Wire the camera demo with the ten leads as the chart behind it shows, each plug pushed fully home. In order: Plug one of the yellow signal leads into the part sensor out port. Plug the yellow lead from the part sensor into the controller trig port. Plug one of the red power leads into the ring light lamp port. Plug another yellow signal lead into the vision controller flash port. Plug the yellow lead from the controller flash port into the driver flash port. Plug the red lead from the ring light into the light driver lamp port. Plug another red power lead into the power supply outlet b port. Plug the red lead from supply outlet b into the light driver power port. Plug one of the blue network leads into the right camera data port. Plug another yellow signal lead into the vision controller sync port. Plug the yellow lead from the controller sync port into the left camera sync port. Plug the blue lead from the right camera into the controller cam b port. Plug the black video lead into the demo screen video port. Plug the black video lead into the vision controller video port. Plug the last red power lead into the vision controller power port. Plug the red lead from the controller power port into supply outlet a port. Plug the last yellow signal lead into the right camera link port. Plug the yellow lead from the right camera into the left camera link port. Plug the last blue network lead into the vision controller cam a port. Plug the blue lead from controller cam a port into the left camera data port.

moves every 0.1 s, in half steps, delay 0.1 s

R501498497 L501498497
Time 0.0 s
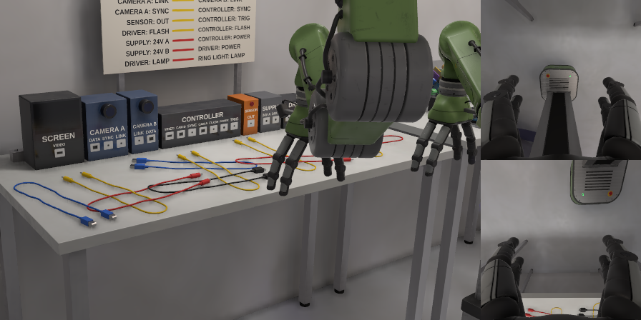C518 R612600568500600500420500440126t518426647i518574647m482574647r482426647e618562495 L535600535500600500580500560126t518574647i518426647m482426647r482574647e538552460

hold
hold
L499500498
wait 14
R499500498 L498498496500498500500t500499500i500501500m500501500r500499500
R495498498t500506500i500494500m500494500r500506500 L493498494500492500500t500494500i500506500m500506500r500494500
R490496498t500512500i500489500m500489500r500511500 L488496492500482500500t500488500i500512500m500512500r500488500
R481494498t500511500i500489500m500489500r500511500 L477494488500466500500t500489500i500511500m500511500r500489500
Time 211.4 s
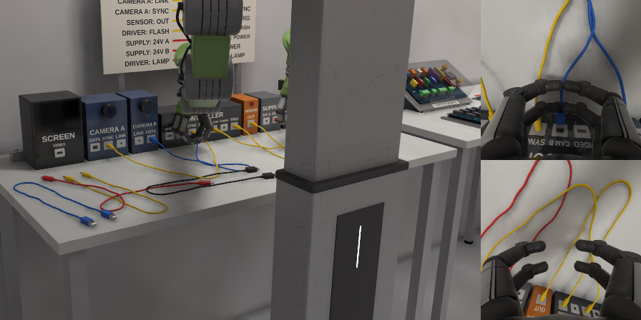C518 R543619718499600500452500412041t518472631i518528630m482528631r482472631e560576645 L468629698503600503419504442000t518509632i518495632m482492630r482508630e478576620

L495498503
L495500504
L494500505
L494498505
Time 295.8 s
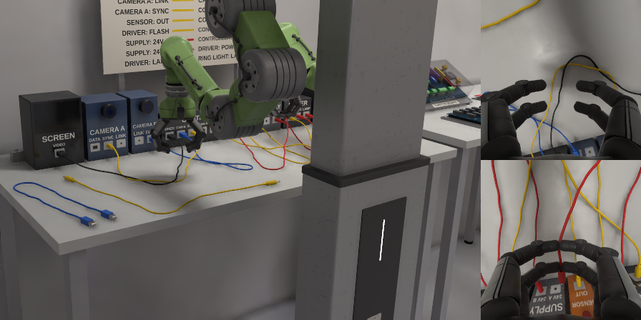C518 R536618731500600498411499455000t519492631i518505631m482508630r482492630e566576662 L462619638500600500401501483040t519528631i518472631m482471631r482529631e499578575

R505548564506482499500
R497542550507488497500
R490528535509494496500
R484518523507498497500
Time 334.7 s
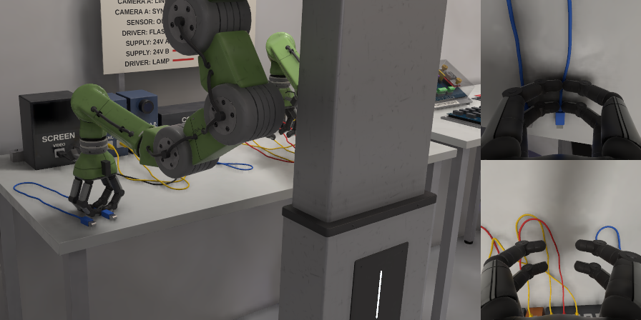C518 R529619679500600500416500445040t519472630i518528631m482528630r482472631e554576609 L422638578500600500566500575000t519509631i518495631m482491630r482508630e477582525

L502482499
L499468498t500494497i500510495m500508496r500492496
L499458498t500495497i500508496m500506497r500494497
L501458497i500508495
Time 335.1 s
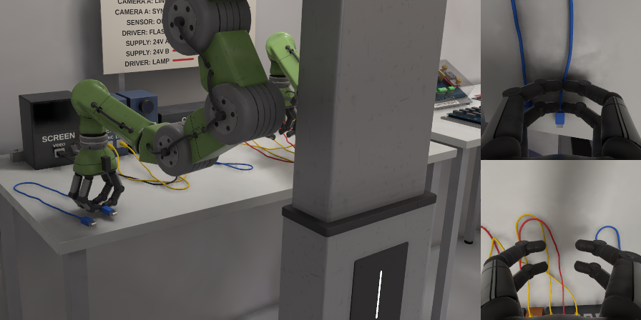C518 R529619679500600500416500445040t519472630i518528631m482528630r482472631e554576609 L422634578500600500566500575000t519509631i518495631m482491630r482508630e477581525

L502468499
L500482500
hold
hold
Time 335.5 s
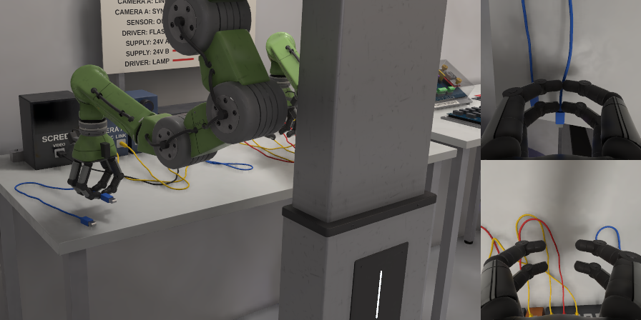C518 R529619679500600500416500445040t519472630i518528631m482528630r482472631e554576609 L422628578500600500566500575000t519509631i518495631m482491630r482508630e477578525

hold
hold
L501498497
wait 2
L506496499500490500500
L514494502500478500500
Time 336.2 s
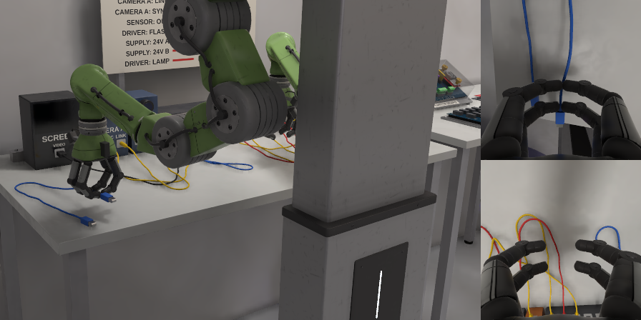C518 R529619679500600500416500445040t519472631i518528631m482528630r482472631e554576609 L422627578500600500566500576000t519509631i518495631m482491630r482508630e477578525

L528490507500464500500
L537486509500452500500
L543482511500444500500t500493496i500510494m500508495r500492495
L547482511500440500500t500492495i500511493m500510494r500490494
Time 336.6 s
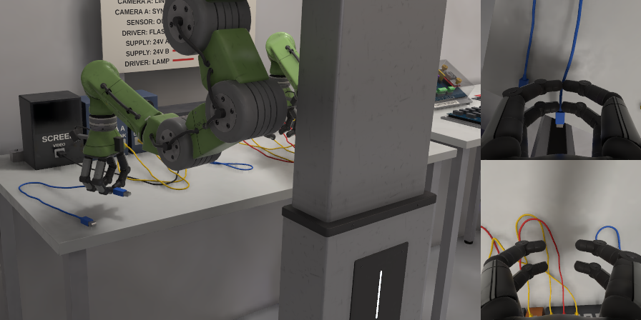C518 R529619679500600500416500445040t519472631i518528631m482528630r482472631e554576609 L428625580500600500540500592000t519509631i518495631m482491630r482508630e479579524

L550484512500438500500i500513491m500511493r500489493
L553484515502440499500t500490494i500514491m500513493r500488493
L560486521502440499500t500490493i500516489m500514491r500486491
L570488527499440498500t500489493m500514491e509500500
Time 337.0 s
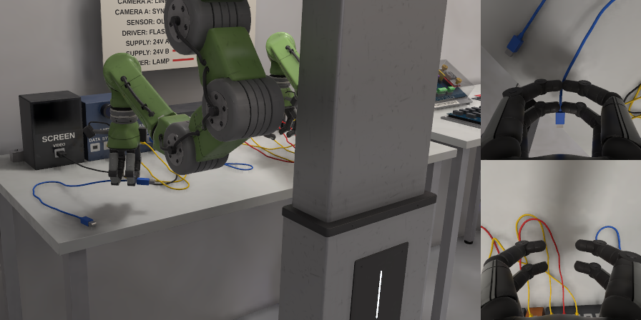C518 R529619679500600500416500445040t519472630i518528631m482528630r482472631e554576609 L439621583499600500495500600000t519508631i518495631m482492630r482508630e482580523

L578490535499440498500e506494504
L582492539499442498500e506496508
L585492542501442497500r500486491e504498514
L585492542502442499500e504498518
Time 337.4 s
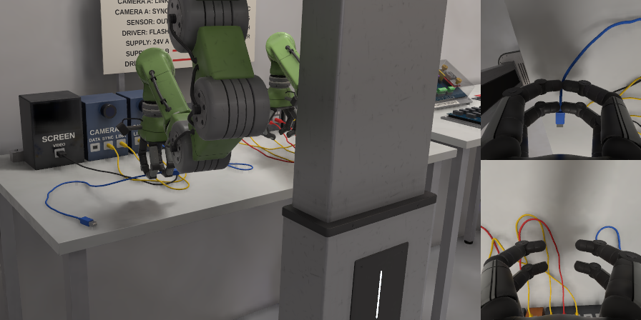C518 R529619679500600500416500445040t519472631i518528631m482528630r482472631e554576609 L456620592499600499452500588000t519508631i518495631m482492630r482508630e484580523

L583492541502444499500e504496522
L577492537501448497500e505496526
Re500502500 L559492528501460497500e504492522
L537496518501474497500e503498516
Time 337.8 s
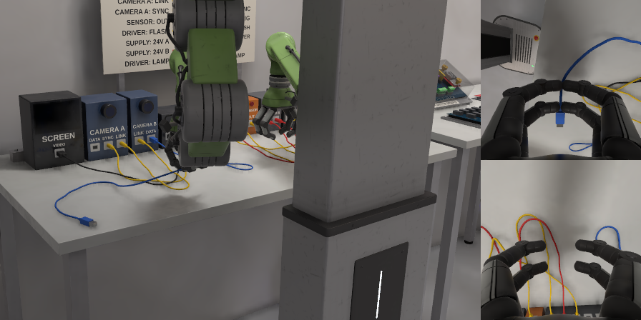C518 R529619679500600500416500445040t519472630i518528631m482528630r482472631e554576609 L474618601499600499421500562000t519508631i518495631m482492630r482508630e485579528

L518496510502486499500e502502510
Lt500491494i500515491m500512493r500488493e499502503
Lt500494496i500510494m500508496r500492496
Lt500495497i500509495m500506497r500494497
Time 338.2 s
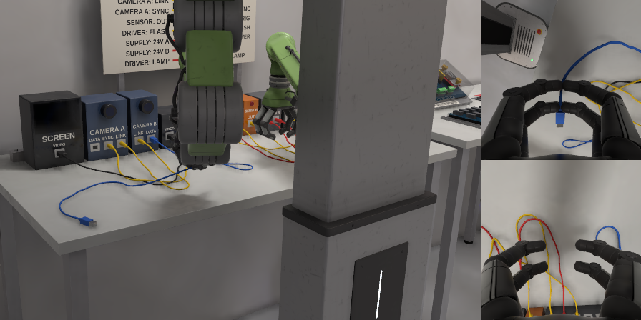C518 R529619679500600500416499445040t519472630i518528631m482528630r482472631e554576609 L477618603500600500416500554000t519508631i518495631m482492630r482508630e485579530

hold
Lr500493496
hold
Lt500494496
B501499500
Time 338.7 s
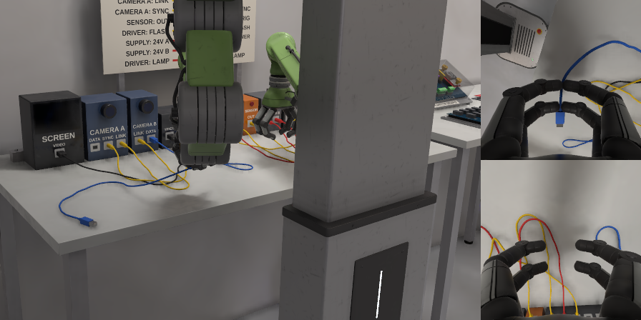C518 R529619679500600500416499445040t519472630i518528631m482528630r482472631e554576609 L477618603500600500416500554000t519509631i518495632m482491630r482508630e485579530

B501497500
B502496500
B503495500
B504494500
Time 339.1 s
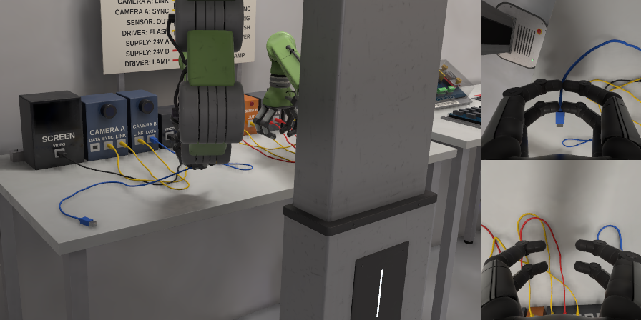C518 R529619680500600500416500445040t519472630i518528631m482528630r482472631e554576610 L477618604500600500416500554000t519509631i518494632m482491630r482508630e486579531

B504493500
B505492500
B505491500
B505491500
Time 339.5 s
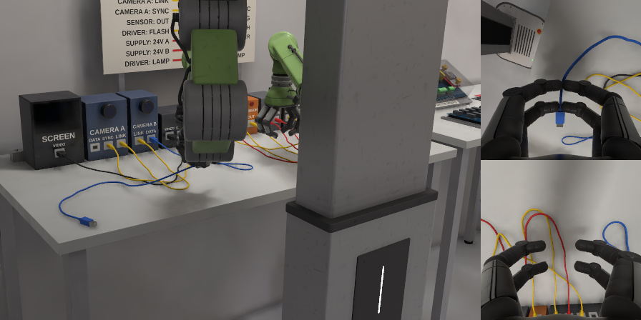C518 R531619684500600500416500445040t519472630i518528631m482528630r482472631e556576613 L479618607500600500416500554000t519509631i518494632m482491630r482508630e487579534

B505492500
B505492500
B505491500
B505492500
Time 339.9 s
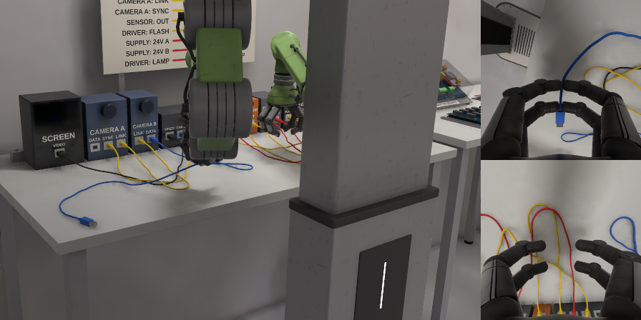C518 R533619688500600500416499445040t519472631i518528631m482528630r482472631e557576617 L481618611500600500416500554000t519509631i518494632m482491630r482508630e489579538

B505493500
B504494500
B503495500
B502496500
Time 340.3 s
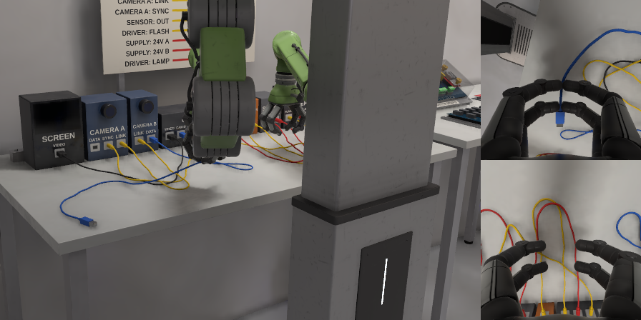C518 R534619691500600500416499445040t519472631i518528631m482528630r482472631e559576621 L482618615500600500416500554000t519509631i518494632m482491630r482508630e490579542

B502497500
hold
B500499500
B500498500
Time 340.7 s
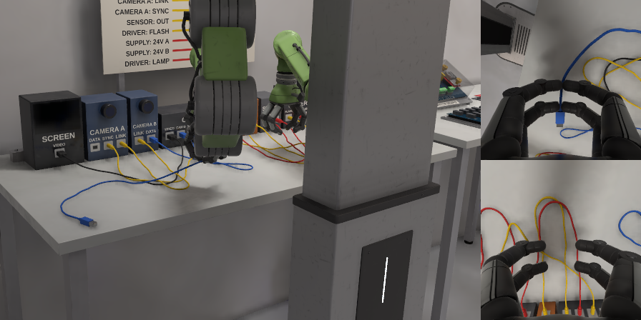C518 R534619692500600500416499445040t519472631i518528631m482528630r482472631e559576622 L482618616500600500416500554000t519509631i518494632m482491630r482508630e491579543

B501497500
B503497500
B503495500
L500500500 B504494500
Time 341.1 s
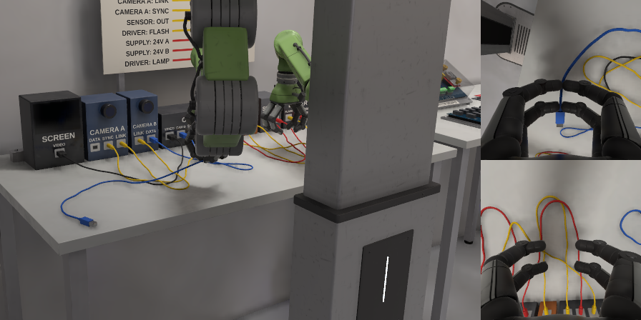C518 R535619693500600500416500445040t519472630i518528631m482528630r482472631e560576623 L483618617500600500416500554000t519509631i518494632m482491630r482508630e491579544

B504493500
B505492500
B505491500
B505491500
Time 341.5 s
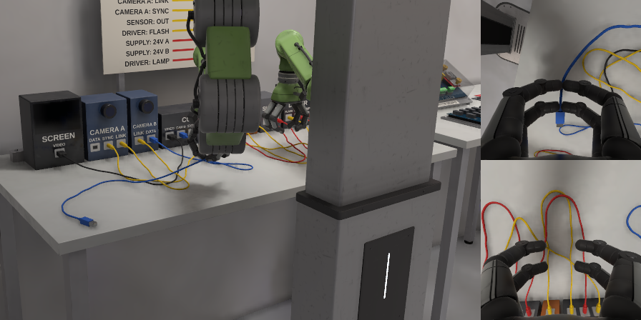C518 R536619697500600500416500445040t519472631i518528631m482528630r482472631e561576626 L484618621500600500416500554000t519509631i518494632m482491630r482508630e492579547

B505492500
B505492500
B505492500
B505492500
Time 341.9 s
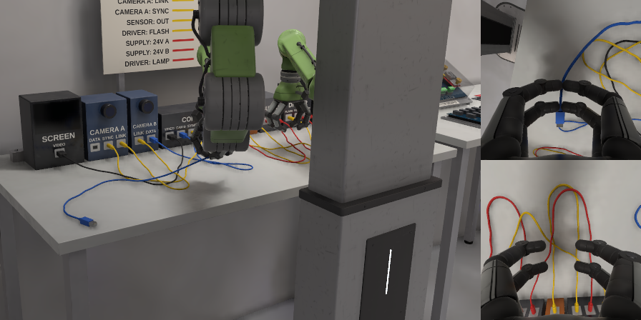C518 R538619701500600500416499445040t519472630i518528631m482528630r482472631e563576630 L486618625500600500416500554000t519509631i518494632m482491630r482508630e494579551

B504493500
B504494500
B503494500
B502495500
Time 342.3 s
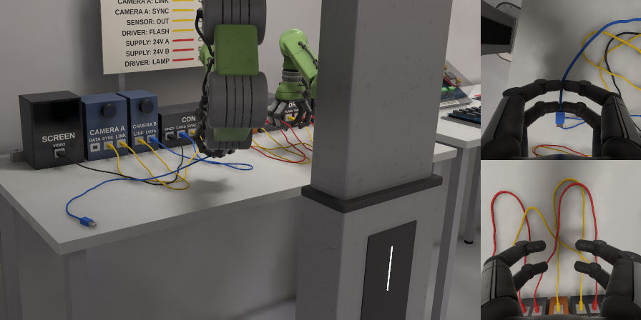C518 R539619704500600500416499445040t519472631i518528631m482528630r482472631e564576634 L488618628500600500416500554000t519509631i518494632m482491630r482508630e496579555

B502497500
hold
hold
B500499500
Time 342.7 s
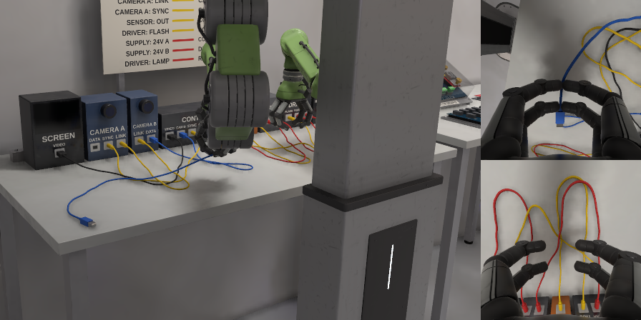C518 R540619706500600500416499445040t519472630i518528631m482528630r482472631e565576635 L488618629500600500416500554000t519509631i518494632m482491630r482508630e496579556

B501497500
B502496500
B503495500
B504494500
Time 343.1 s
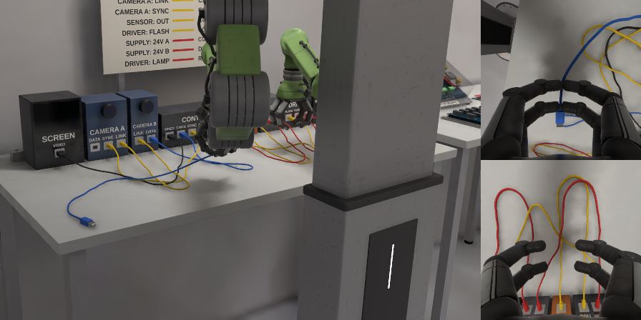C518 R540619706500600500416500445040t519472631i518528631m482528630r482472631e565576636 L489618630500600500416500554000t519509631i518494632m482491630r482508630e497579557

B505493500
B505492500
B505491500
B505491500
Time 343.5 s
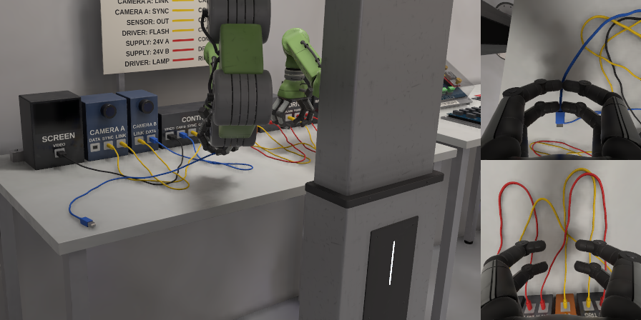C518 R542619710500600500416500445040t519472630i518528631m482528630r482472631e567576640 L490618634500600500416500554000t519509631i518494632m482491630r482508630e498579561

B505492499
B505492499
B505492500
B505492501
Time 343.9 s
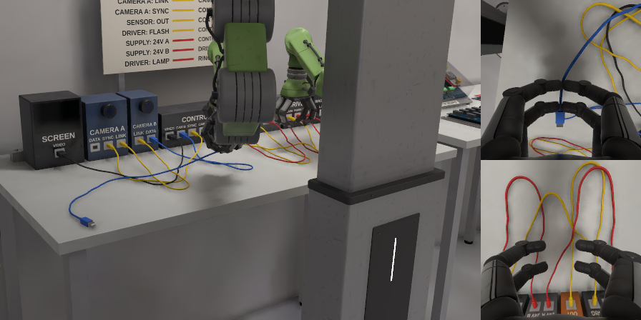C518 R544619714500600500416499445040t519472630i518528631m482528630r482472631e569576644 L492618638500600500416500555000t519509631i518494632m482491630r482508630e500579565

B504493500
B504493500
B503495500
B502496500
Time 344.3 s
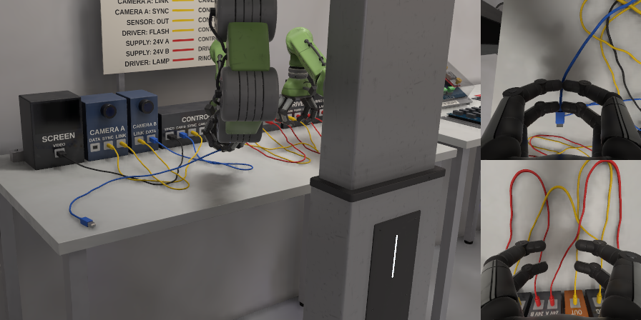C518 R545619718500600500416499445040t519472630i518528631m482528630r482472631e570576647 L493618641500600500416500555000t519509631i518494632m482491630r482508630e501579568

hold
B501499500
hold
B501498500
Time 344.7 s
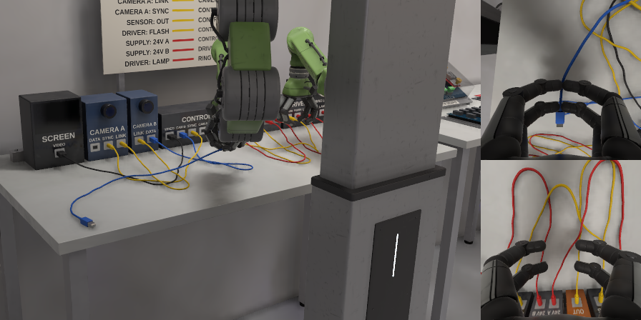C518 R545619718500600500416499445040t519472631i518528631m482528630r482472631e570576648 L494618642500600500416500555000t519509631i518494632m482491630r482508630e502579569

B502497500
B503496500
B503495500
B503493500
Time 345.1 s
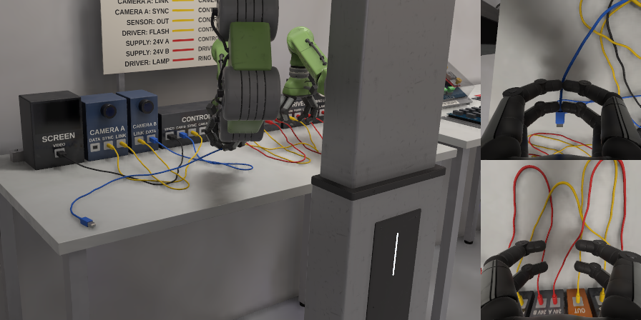C518 R546619720500600500416500445040t519472630i518528631m482528630r482472631e571576650 L494618644500600500416500555000t519509631i518494632m482491630r482508630e502579571

B504492500
B505492500
B505492500
B505492500
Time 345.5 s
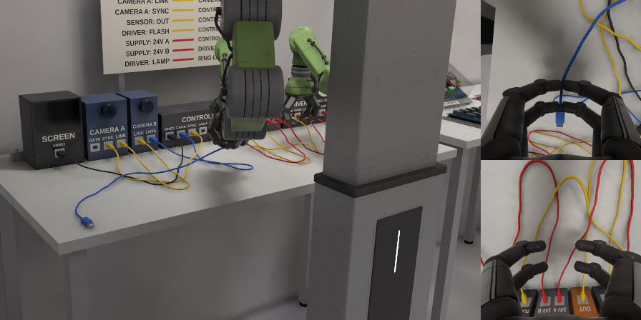C518 R548619723500600500416499445040t519472631i518528631m482528630r482472631e572576653 L496618647500600500416500555000t519509631i518494632m482491630r482508630e504579574

B505491500
B505491500
B505492500
B505493500
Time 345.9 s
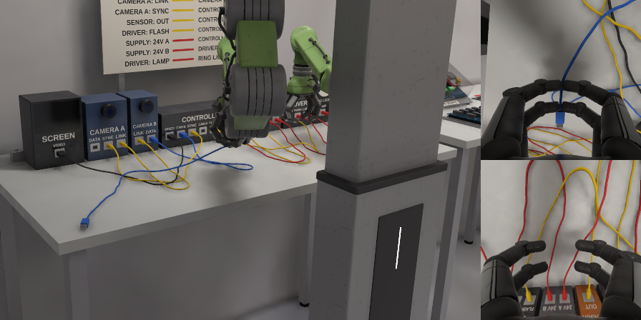C518 R549619727500600500416499445040t519472631i518528631m482528630r482472631e574576657 L497618651500600500416500555000t519509631i518494632m482491630r482508630e505579578

B504493500
B504493500
B503495500
B502496500
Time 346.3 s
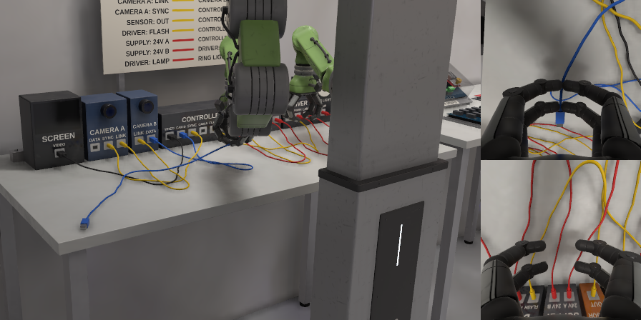C518 R551619731500600500416499445040t519472631i518528631m482528630r482472631e576576660 L499618655500600500416500555000t519509631i518494632m482491630r482508630e507579581

hold
B501499500
hold
B501498500
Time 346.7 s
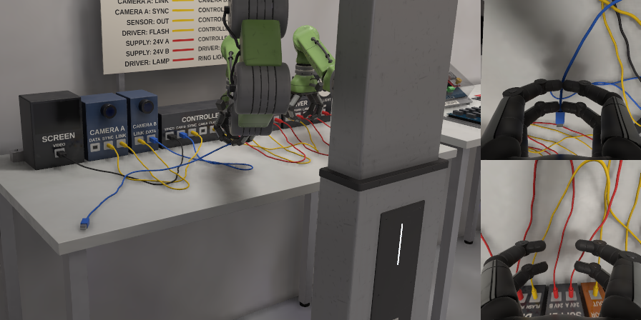C518 R551619732500600500416499445040t519472630i518528631m482528630r482472631e576576661 L499618655500600500416500555000t519509631i518494632m482491630r482508630e507579582

B502497500
B503496500
B503495500
B504493500
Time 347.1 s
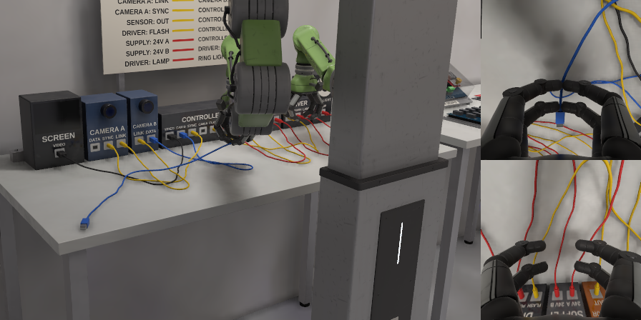C518 R551619733500600500416500445040t519472631i518528631m482528630r482472631e576576663 L500618657500600500416500555000t519509631i518494632m482491630r482508630e508579584

B504492500
B505492500
B505492500
B505491500
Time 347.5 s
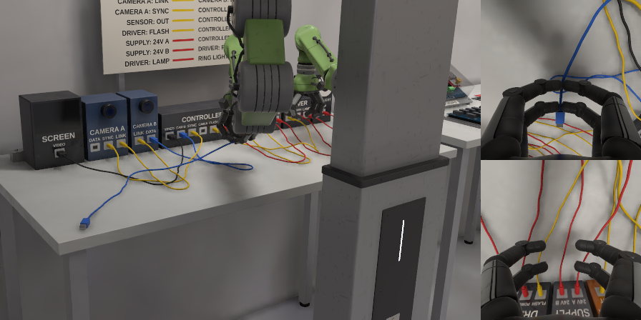C518 R553619737500600500416499445040t519472631i518528631m482528630r482472631e578576666 L501618661500600500416500555000t519509631i518494632m482491630r482508630e509579587

B505491500
B505492500
B505492499
B505492499
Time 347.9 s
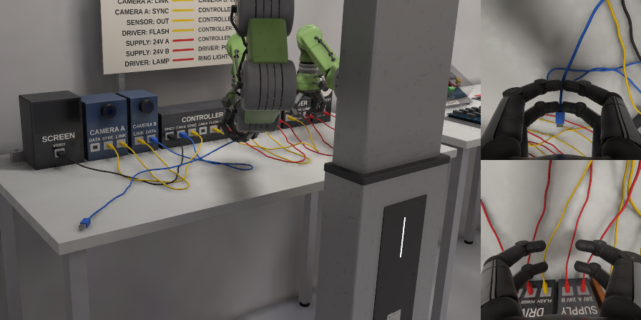C518 R555619741500600500416499445040t519472631i518528631m482528630r482472631e580576670 L503618665500600500416500555000t519509631i518494632m482491630r482508630e511579591

B504493500
B503494501
B503495500
B502497500
